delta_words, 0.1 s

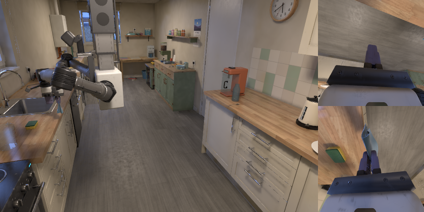R -828 561 1556, 0 100 0, 93 0 37, 6. L -691 432 1191, 0 100 0, -37 0 93, 0. Base. Camera 723, 0 36 93, 100 0 0

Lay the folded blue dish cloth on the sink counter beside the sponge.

R right 0 tipaway 0 close 1 L right 0 open 1 B501500472
